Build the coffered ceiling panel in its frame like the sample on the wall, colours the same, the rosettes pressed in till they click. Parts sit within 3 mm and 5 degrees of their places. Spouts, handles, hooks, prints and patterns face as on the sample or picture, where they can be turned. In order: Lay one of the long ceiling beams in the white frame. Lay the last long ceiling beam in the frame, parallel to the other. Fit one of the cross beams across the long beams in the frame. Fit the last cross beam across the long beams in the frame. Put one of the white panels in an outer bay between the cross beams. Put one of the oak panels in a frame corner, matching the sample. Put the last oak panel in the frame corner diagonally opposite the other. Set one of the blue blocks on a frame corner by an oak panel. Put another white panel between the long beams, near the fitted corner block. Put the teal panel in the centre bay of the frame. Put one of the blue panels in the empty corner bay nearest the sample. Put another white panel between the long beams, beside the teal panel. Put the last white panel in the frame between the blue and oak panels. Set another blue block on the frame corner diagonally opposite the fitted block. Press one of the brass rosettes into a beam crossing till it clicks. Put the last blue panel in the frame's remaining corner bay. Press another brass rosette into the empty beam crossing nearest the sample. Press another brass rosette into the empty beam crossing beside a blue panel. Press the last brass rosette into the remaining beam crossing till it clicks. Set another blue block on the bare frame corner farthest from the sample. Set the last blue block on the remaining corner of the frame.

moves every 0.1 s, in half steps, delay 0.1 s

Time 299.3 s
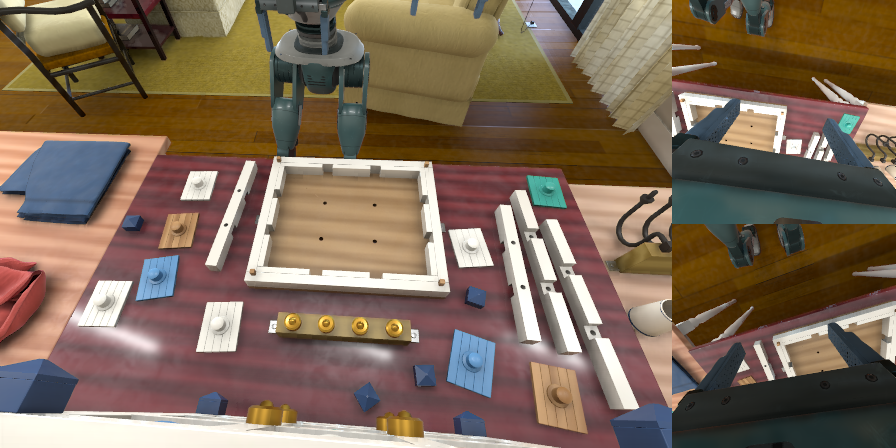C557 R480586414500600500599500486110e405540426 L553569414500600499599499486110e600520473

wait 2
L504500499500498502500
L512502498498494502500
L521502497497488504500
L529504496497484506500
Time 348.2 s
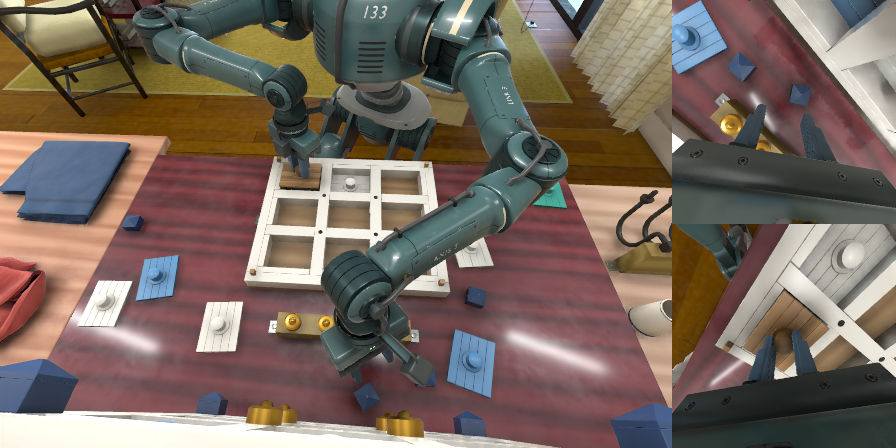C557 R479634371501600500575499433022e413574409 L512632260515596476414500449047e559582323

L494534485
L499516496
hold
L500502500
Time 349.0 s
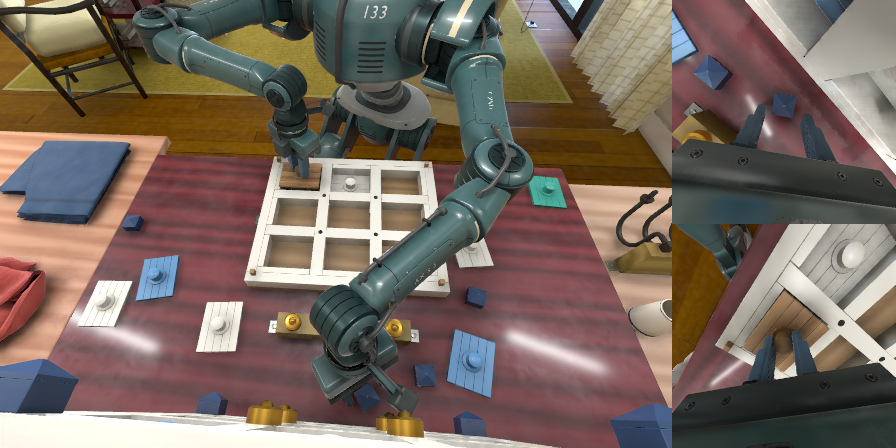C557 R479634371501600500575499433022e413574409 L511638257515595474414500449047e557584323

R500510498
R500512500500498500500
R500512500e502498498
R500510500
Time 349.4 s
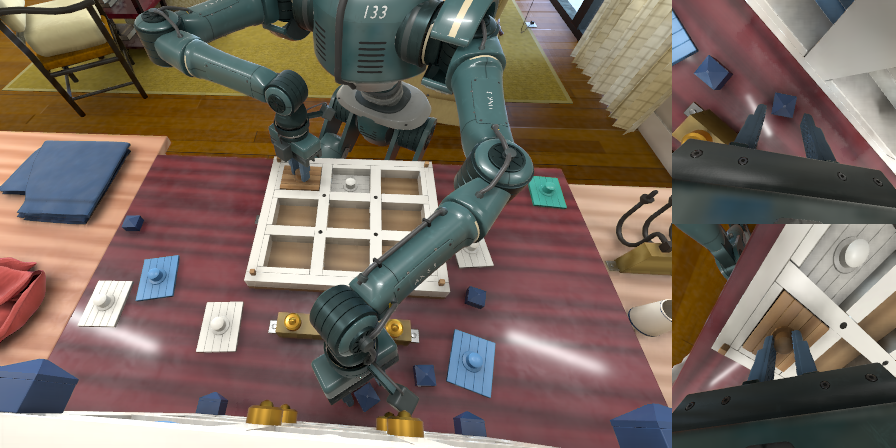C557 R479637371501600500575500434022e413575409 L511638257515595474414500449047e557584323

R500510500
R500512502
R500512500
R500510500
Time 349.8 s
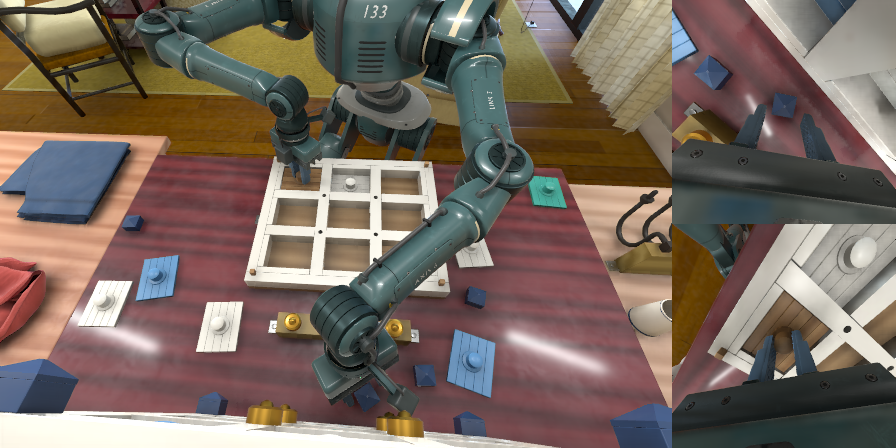C557 R479639371501600500575499434022e413576409 L511638257515596474414500449047e557584323

R500510500
R500510500
R500512500
R500512500
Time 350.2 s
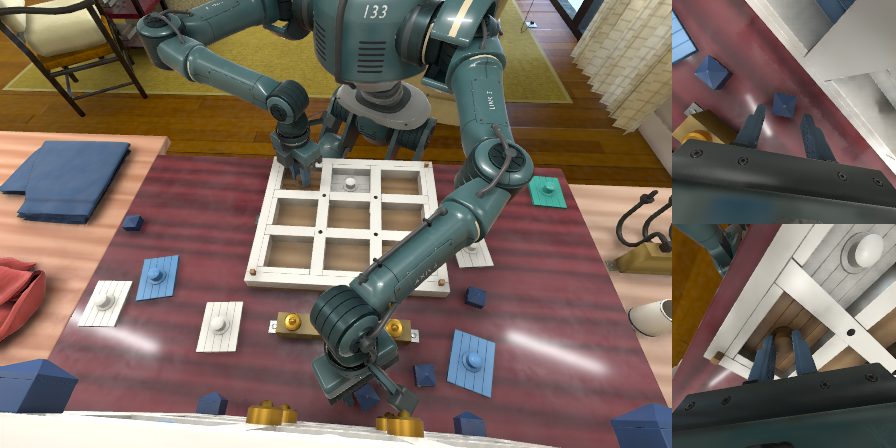C557 R479642371501600500575499434022e413577408 L511638257515596475414500449047e557584323

R500512500
hold
hold
R500500500
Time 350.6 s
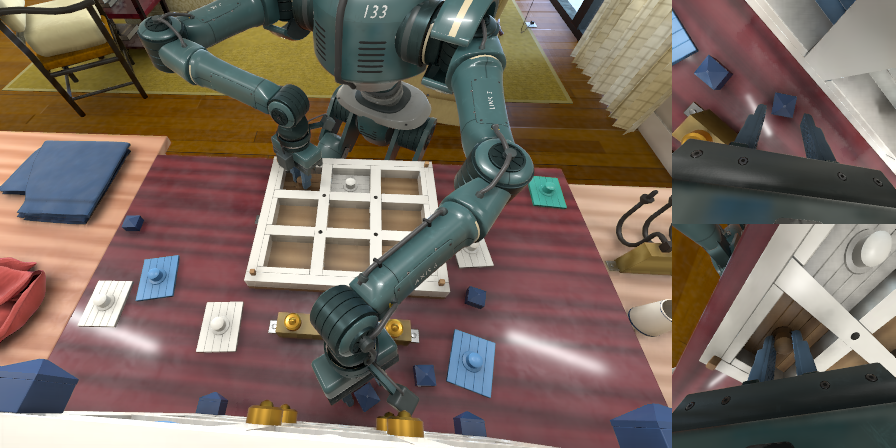C557 R479643371501600500575499434022e413578408 L511638257515596474414500449047e557584323

hold
R500500500500500500510
hold
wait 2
L500498502
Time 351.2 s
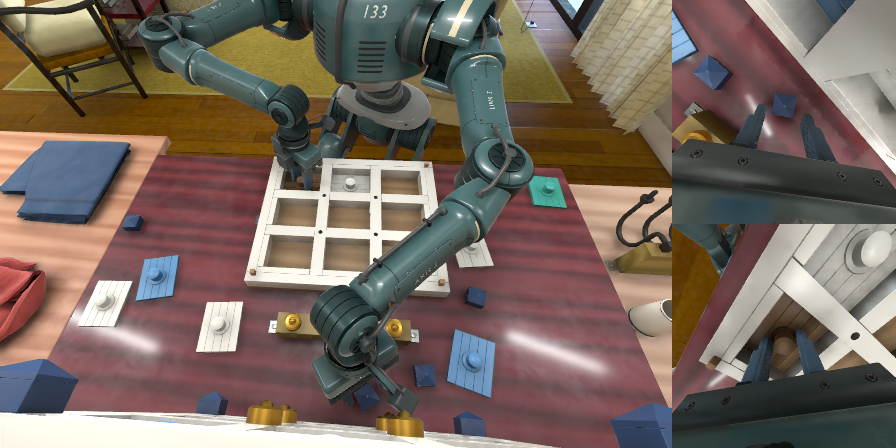C557 R479643371501600500575499434032e413578408 L511638257515596474414500449047e557584323

R500484500 L501482522
R500464500 L504464545500498500500
R485454508 L506458549502488500500e536480499
R465456520500500500505 L503468539506476503500e516480500
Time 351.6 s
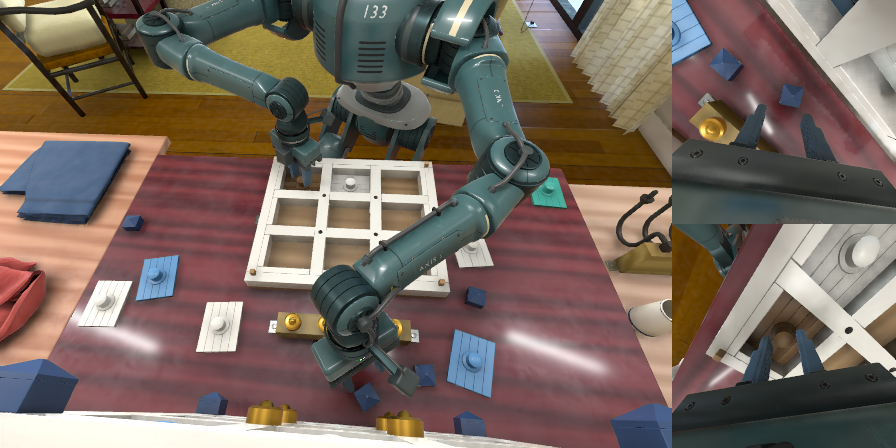C557 R478637371501600500575499434032e412575410 L511632264515596475416500447047e563582322

R433464538 L503480527507452505500
R409470551 L501486520509430509500
R395476559 L500490518510412513500
R391480562 L498494514510400515500
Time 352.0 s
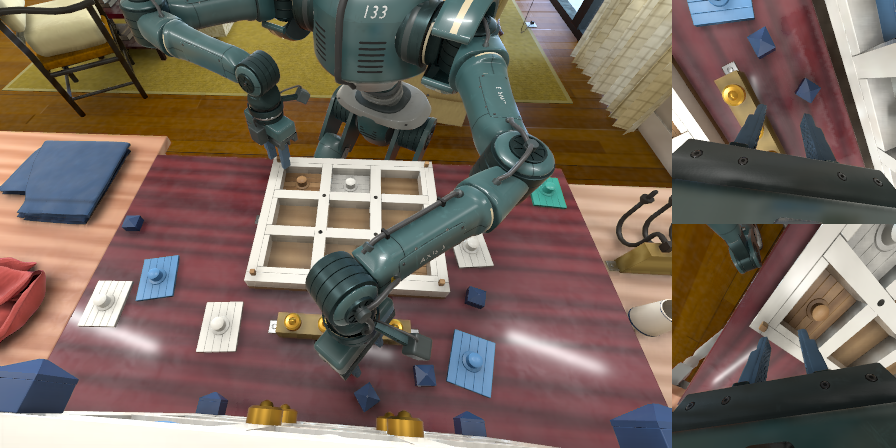C557 R460630381501600499575499434037e399572427 L512628269517598489449499414047e560581322

R391482562 L497500506508394519500
R391482562 L496504501502394518500
R389484562e475496628 L497506496497394520500e516506498
R389484562e490496624 L495508491493394519500
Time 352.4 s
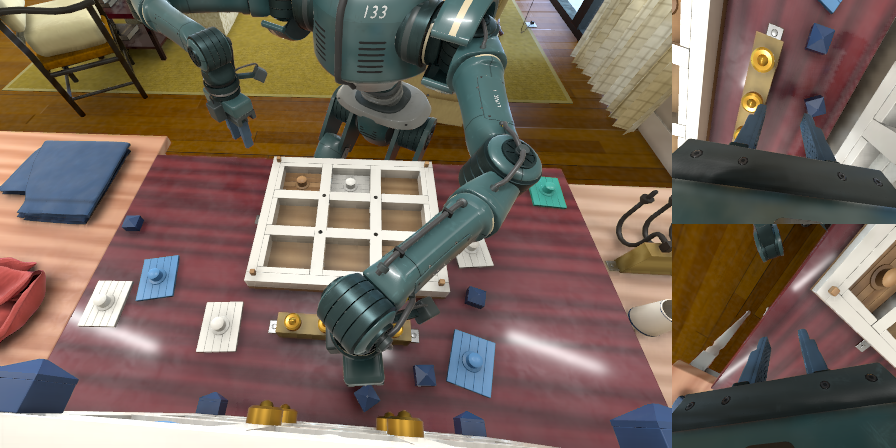C557 R436627394501600499575499434037e391572455 L511629269506600501525500403047e559582323

R393484561502498502500 L496508487492396517500
R397484559 L496512485488394515500
R415486547 L496514481484394514500
R439492534 L499516480482394512500e520512501
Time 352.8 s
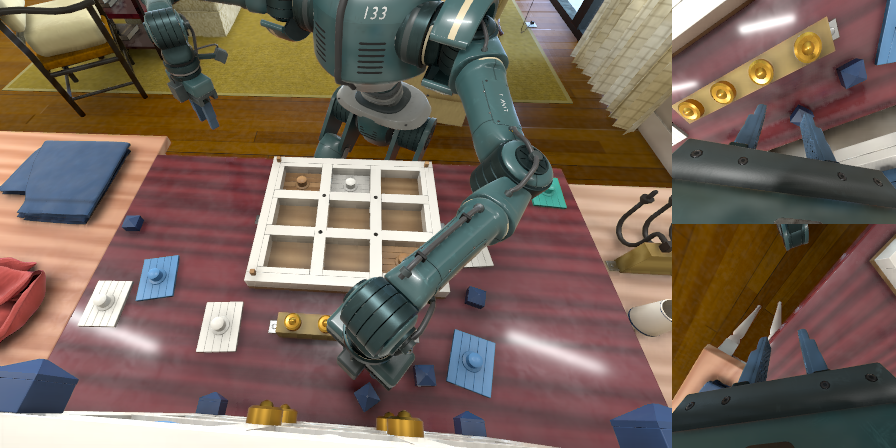C557 R415623406500600500576500435037e392573478 L510631266496600492586499448047e565586323

R465496518 L501518478481394506500e504506501
L501518476480394501500
L501518476482404500500
L505518476484416498500
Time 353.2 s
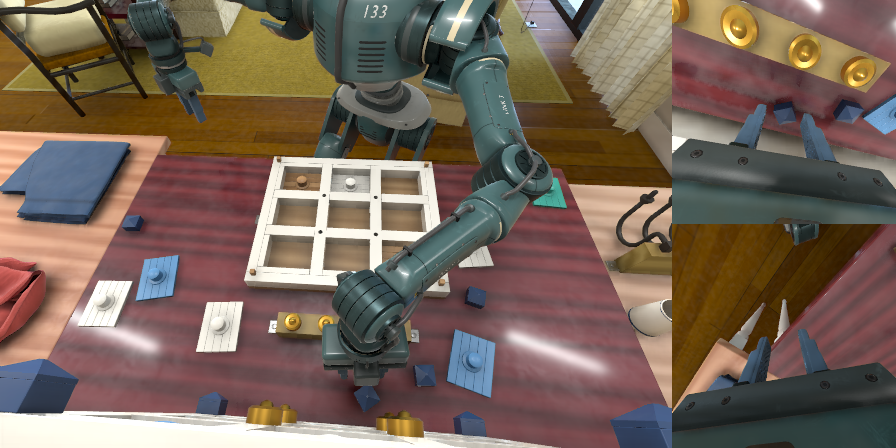C557 R411623409500600500576500435037e392573482 L510635261505597478598499521047e563588323

L505518480488438496500
L502518482492460497500
L500512488496480499500
L501504494
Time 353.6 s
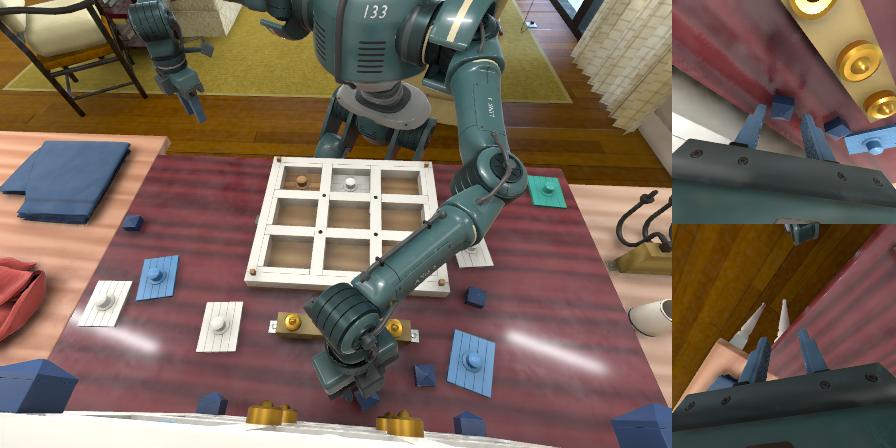C557 R411623408499600500576500435037e392573482 L511638258515596476586500552047e556589323

hold
hold
L506518489498500498500
L511534479
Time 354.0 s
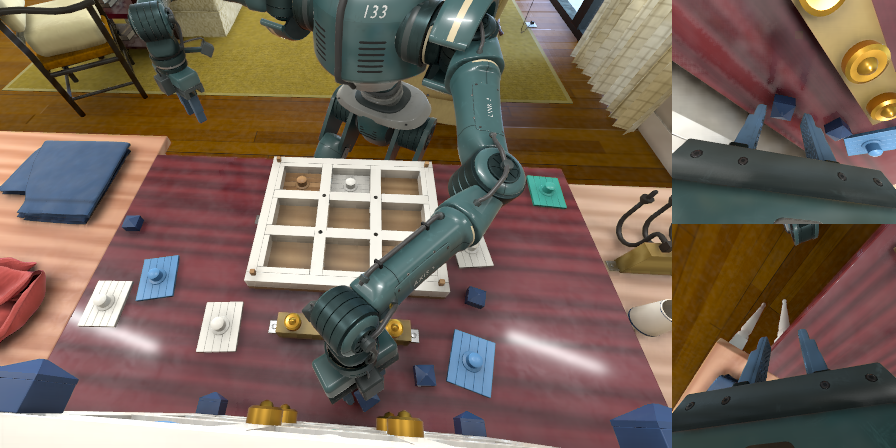C557 R411623408499600500576500435037e392573482 L511640257515596475585500552047e556589324

L508538483498500498500
L503530494498500500460
L500516500498500500460
L500504500500500500460
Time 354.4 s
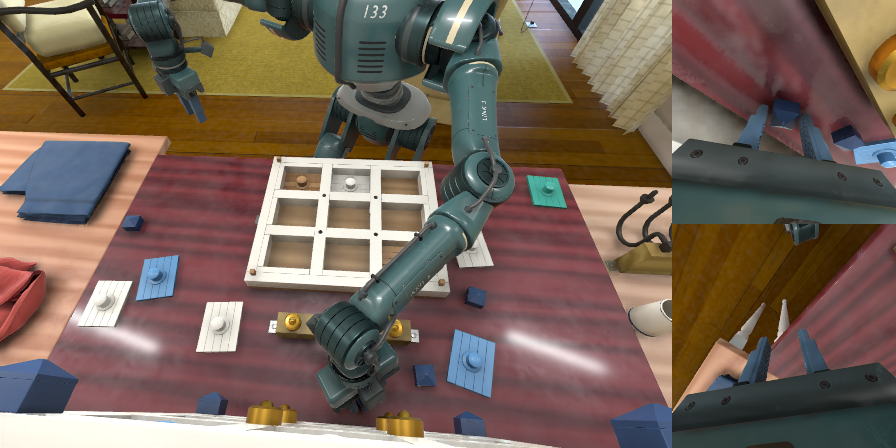C557 R411623408499600500576500435037e392573482 L512646254516595474585500552034e554592324

L500500500500500500467
hold
hold
L500496500
L500478500
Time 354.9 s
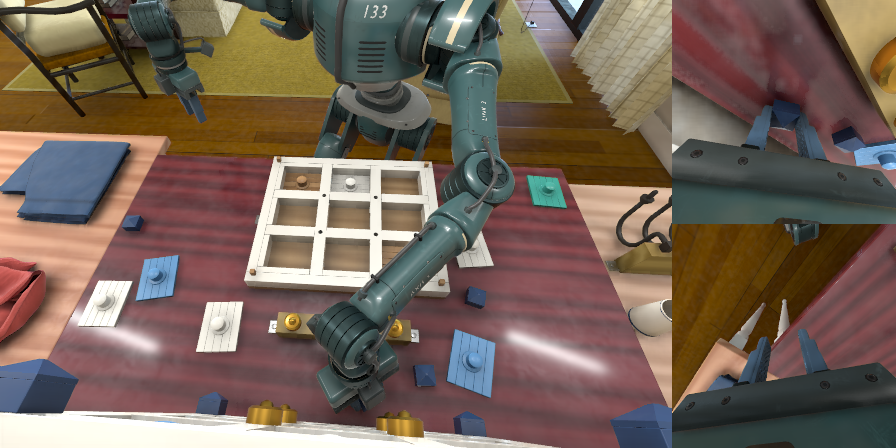C557 R411623408499600500576500435037e392573482 L512646255516595474585500552032e554592324

L497456504500502500500
L491434523500510500500e525470491
L482424548502518500500
L470434575502530500500
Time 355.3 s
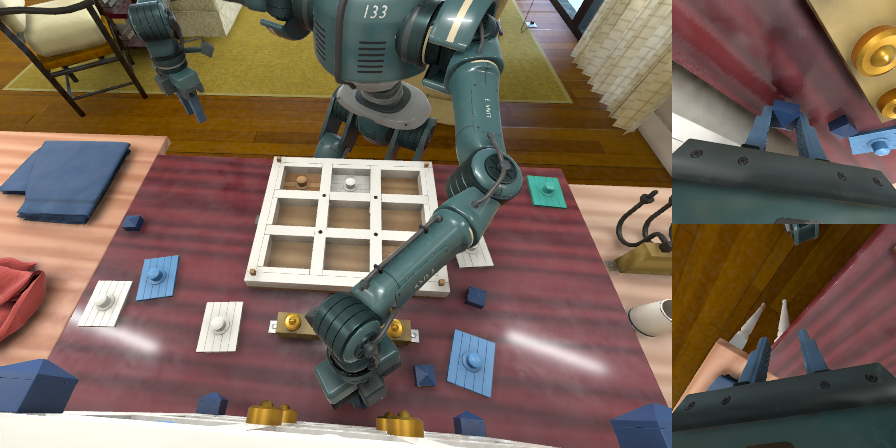C557 R411623408500600500576500435037e392573482 L511635258515595473588500548032e559587323

L461456596502542500500
L455478609502552500500
L455492613502558500500
L455500615502560498500e528506504
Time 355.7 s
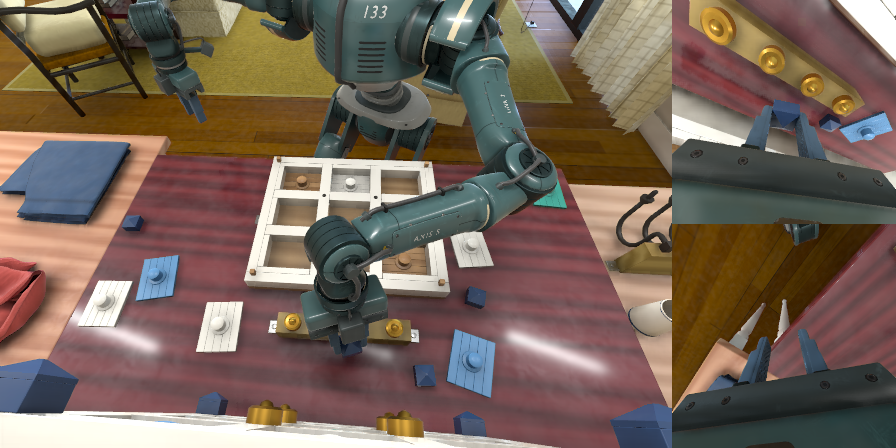C557 R411623408500600500576500435037e392573482 L503627278505595470598500517032e569587323

L453502615502562498500e514504502
L452502617502562500500e504502501
L452504617502562500500
L452502617502562500500
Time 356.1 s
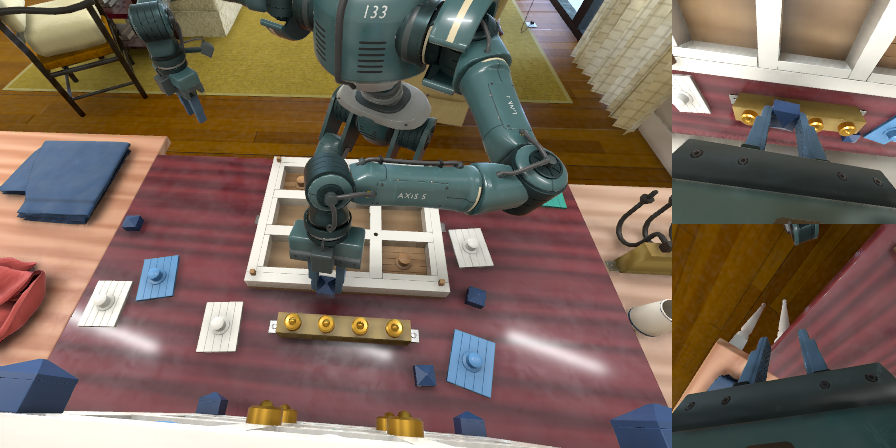C557 R411623408500600500576500435037e392573482 L493627302493595470596499473032e570588323

L452502619502562500500
L454500617502562500500
L454500617502562500500
L454502617502560500500
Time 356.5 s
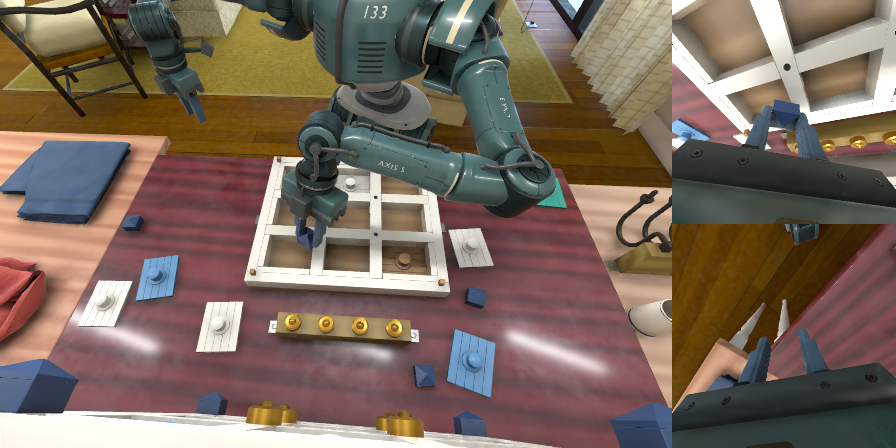C557 R411623408499600500576500435037e392573481 L483627327481595477574499433032e564590323

L454502617500560500500e445498501
L457500615500560500500e439498504
L457498615500560500500e430502509
L456502617502558500500e424506514
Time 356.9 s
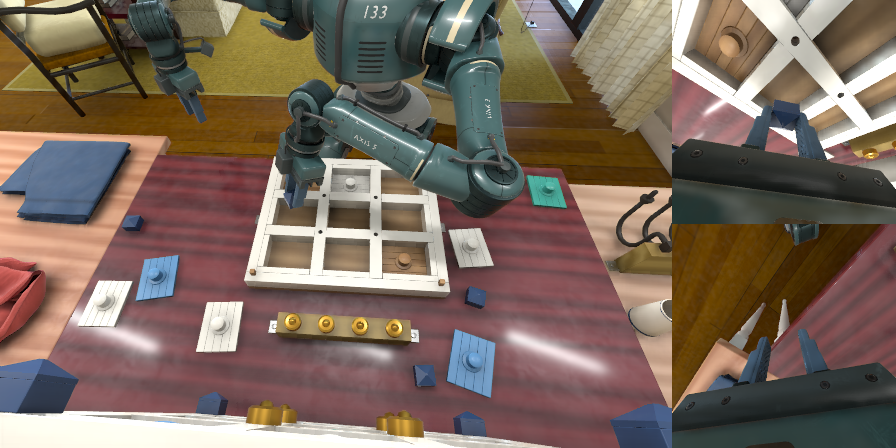C557 R411623408499600500576500435037e392573481 L473627352473595487538499407032e551591324

L457502613502554500500
L462504608500544500500
L465508598500534500500
L474514571500520500500
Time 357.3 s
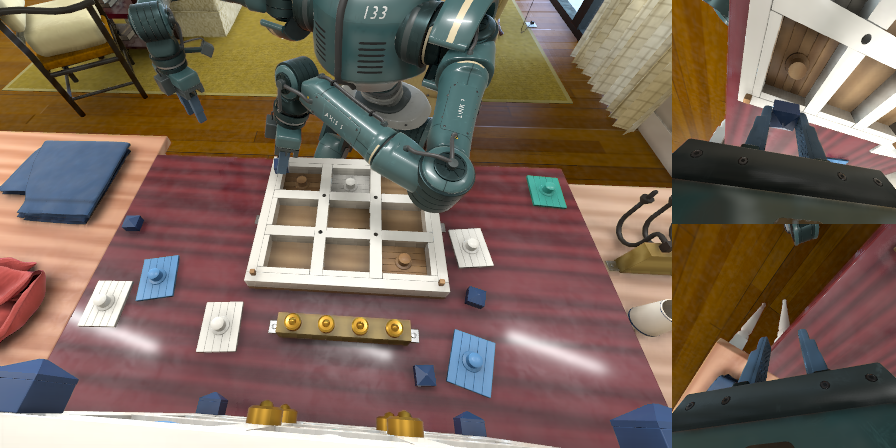C557 R411623408499600500576501435037e392573481 L465628376471596498502498400032e534592329

L485520540502510500500
L494514517
hold
hold
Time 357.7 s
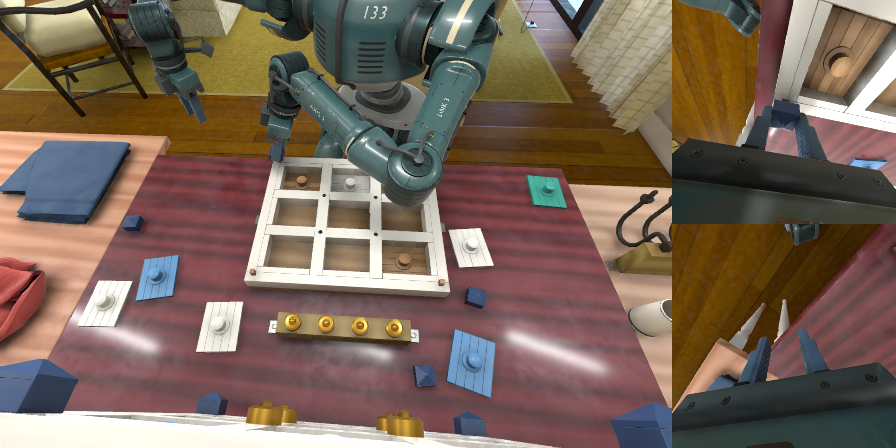C557 R411623408499600500576500435037e392573481 L462631384471596501495499400032e530593332

hold
L500502500
L502504500
L502506500
L500508498
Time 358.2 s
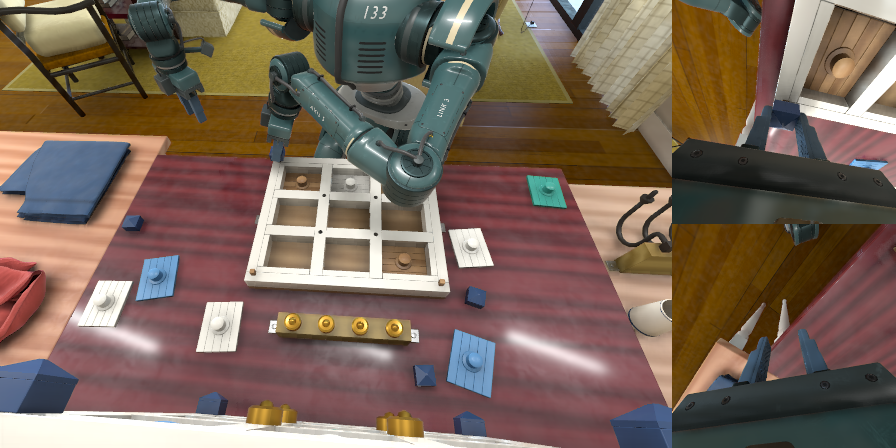C557 R411623408499600500576500435037e392573482 L462632384471596501495499400032e530594332

L500510500
L500510500
L500508500
L500508500
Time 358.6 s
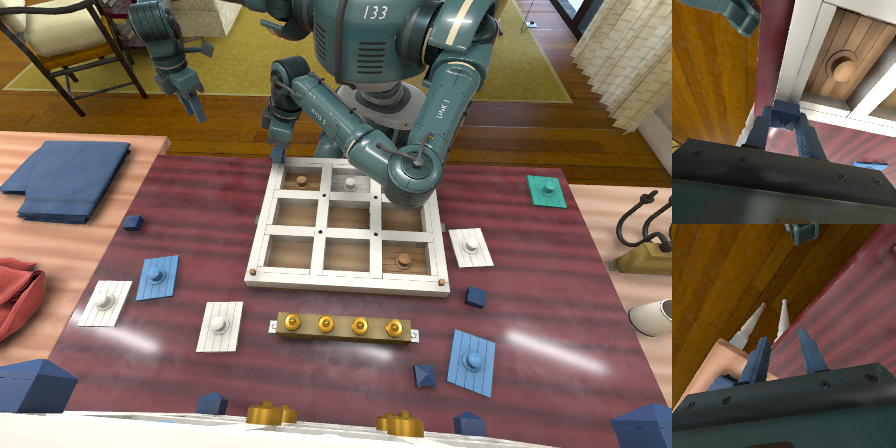C557 R411623408499600500576500435037e392573482 L462634384471596501495499400032e530595332

L500510500
L500510500
L500508500
hold
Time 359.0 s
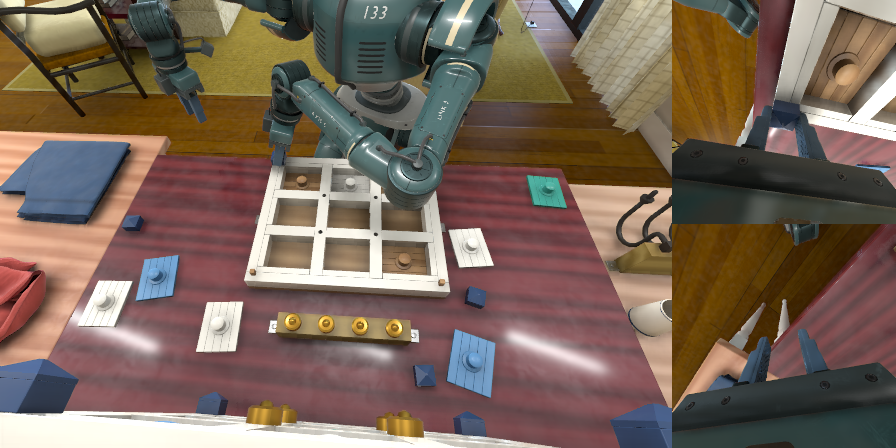C557 R411623408499600500576500435037e392573482 L462636384471596501495499400032e531596332

hold
L500500500
hold
hold
hold
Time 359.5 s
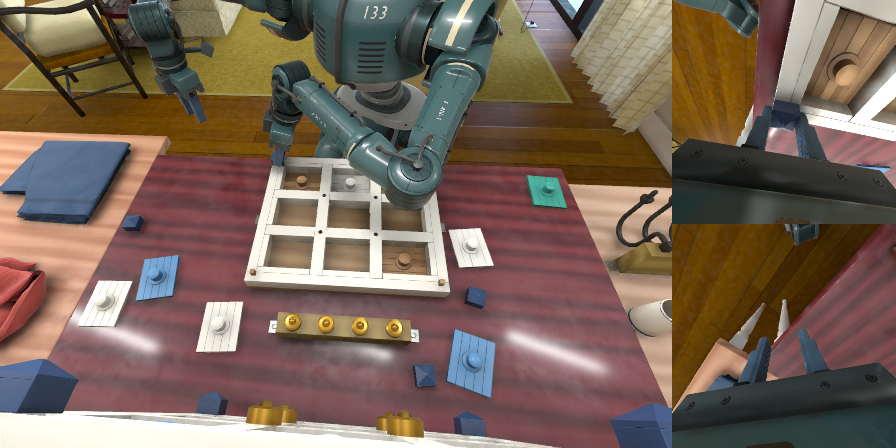C557 R411623408499600500576500435037e392573482 L462636384471596501495499400032e531596332

L500500500500500500510
hold
hold
hold
R492500503498502500500 L500494500
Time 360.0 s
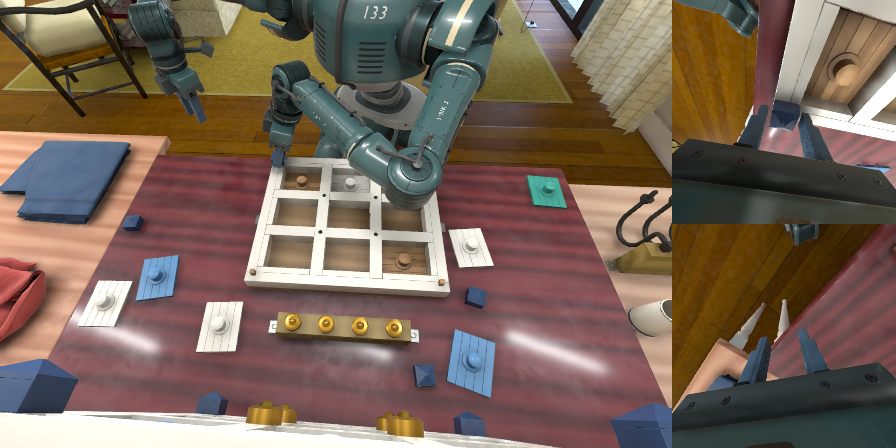C557 R411623408499600500576500435037e392573482 L462636384471596501495499400042e531596332

R471500506496508501500 L500476500
R444500511495514505500 L504466497
R415500517493518507500 L516470486
R394500522493520509500 L536482468500500500496
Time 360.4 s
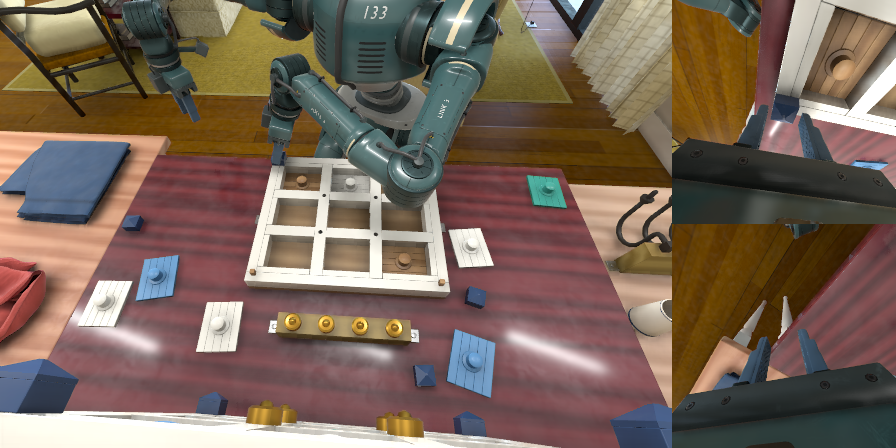C557 R403623410497600497571500430037e394574487 L463631383471596501495499400042e532593331

R384498525492520511500 L561492452500500498500
R394498520492518511500 L579498436501500494500
R419500518493516509500 L590500427499500492500
R448500511495512505500 L593500423499500492500
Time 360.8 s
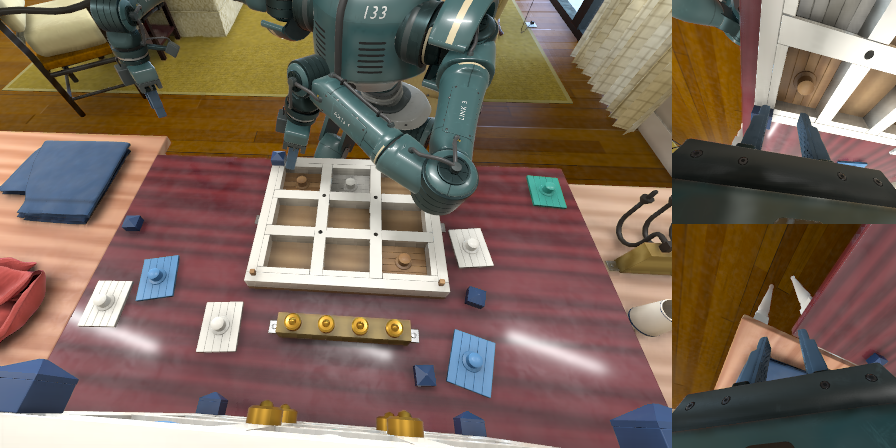C557 R380623415490599492560500420037e396576494 L476629372473596501495500400038e551592325

R475498505497506504500 L595500424499500492500
R492498501500502502500 L596500426499500492500
R500500500 L598500428499500490500
L600500430499500490500
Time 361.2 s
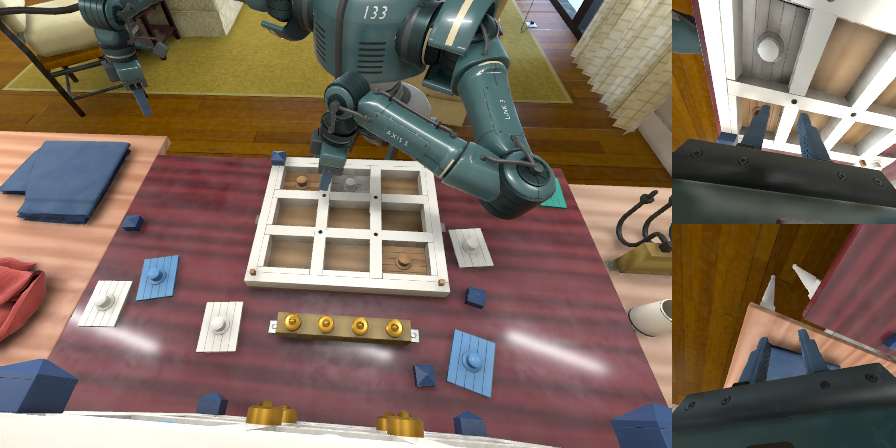C557 R375622416487599491557500418037e397576494 L497629356478598500495499400038e579590325

L600500432499500490500
L601500437499500490500
L605500439499500490500
L608500444499498492500
